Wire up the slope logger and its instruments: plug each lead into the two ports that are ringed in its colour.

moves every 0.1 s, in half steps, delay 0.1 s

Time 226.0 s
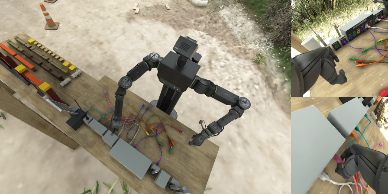C558 R464788341533593484422537551000t513534590i516541591m505538553r492535547l482535543e480709405 L607753316480597516562500579016t514480590i514441591m505463562r492466555l482467550e691706371

R482494487t504515490l500501500
R481492486
R481492486
Rt504516490
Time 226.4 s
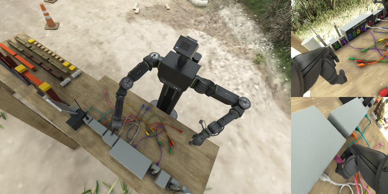C558 R464788341533593484422537552000t513535590i516541592m505538553r491536547l482535543e481710404 L607753317479597516562500579016t514480590i514441591m505463562r492466555l482467550e691706370

Ri504484486
hold
Rt504500500i500501499m500499502r500500502l501499501
Rm500499505r500499504l501498503
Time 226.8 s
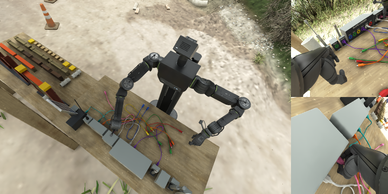C558 R463789340533593484422537551000t507537589i517539591m505538553r491536547l482535543e482710403 L606753316480597516562500579016t514480590i514441591m505463562r492466555l482467550e691706370

R490486499m500499507r501498506l501498505
R495488503t509508496i502493494
R499488507t510512493i503489491m500500501r500500501l500500501
R503488508t510518487i505480483m500500498r500500498l500500498
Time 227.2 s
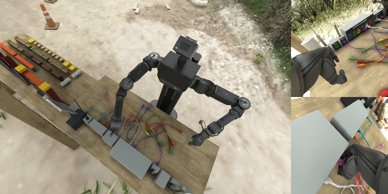C558 R462788340533593484422537551000t507534591i516543593m506537558r492534553l482533548e481710404 L606753316480597516562500579016t514480590i514441591m505463562r492466555l482467550e691706370

Rt508506496i502493495
R496486505t506499500i500501499m499500500r500500499l500500499
R493484502m500500503r500500502l500500502
R490486499t507507496i502493494
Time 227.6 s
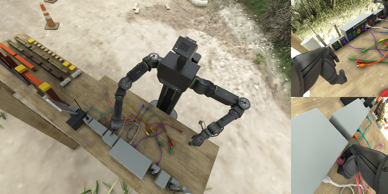C558 R463788340533593484422537551000t509534591i516543593m505537557r492534551l482533546e480709405 L606753316480597516562500579016t514480590i514441591m505463562r492466555l482467550e691706371

R487488497t508518487i505480483m501500500r500501500l501500500
R484488494m500500497r500500498l501501498
R481486491t506503498i501497497
R479484490t506500500i500501499m499500501r499500500l500500501
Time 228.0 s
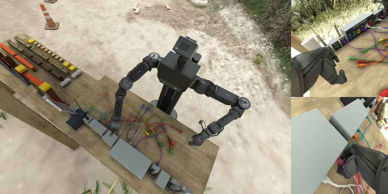C558 R463788340534593484423537551000t508536591i516541592m506537557r492534551l482534546e481710404 L606753316480597516562500579016t514480590i514441591m505463562r492466555l482467550e691706371

R479484490m500500504r500500502l500499502
Rt510520486i505480483m500500502r500500501l500500501
Rt512522484m500500498r500501498l500500498
Rr500500498
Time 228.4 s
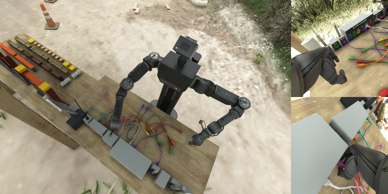C558 R461788340533593484422537551000t504532593i516542593m506537559r492534552l482534547e483711403 L606753316480597516562500579016t514480590i514441591m505463562r492466555l482467550e691706370

R488486495r500500498
Rt513519486m500500498r500500498l500501498
R488486495t514522484i505481482m500500498
R494488495t515525480i506479478m500500498r500501498
R501490496
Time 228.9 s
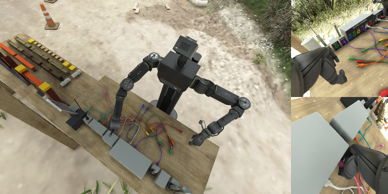C558 R461788340533593484423537552000t504535592i516540592m505537555r492535549l482534544e483711403 L606753316480597516562500579016t514480590i514441591m505463562r492466555l482467550e691706370

R503488497t512516486i504487486m500500501r500500501l500500501
R500486500t509497497i500506497m500498504r500499504
Rt507484502i498519501m500498507r500498505l500499504
Rt505482503i497520501m500500509r500499506
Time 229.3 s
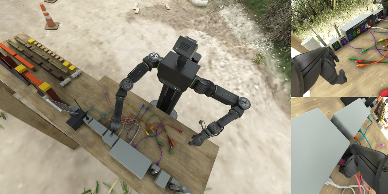C558 R462789340533593484423537552000t507538589i517541590m505536554r492534550l482534545e482710404 L606753316480597516562500579016t514480590i514441591m505463562r492466555l482467550e691706370

Rt507483502i497516501m500501508
Rt509489500i499505501m500502505l501499503
R498500499t505497499m500501502
R497502497t501502499i500498500
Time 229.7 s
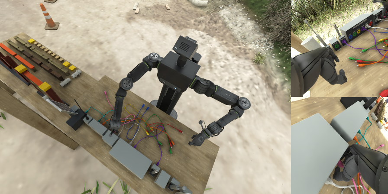C558 R462787339533593484422537551017t515518592i514558592m505537563r492534555l482533549e482710404 L606754316480597516562500579016t514480590i514441591m505463562r492466555l482467550e691706371

R495502496t499504499m500500499
R497502495
R498502496t499502500
hold
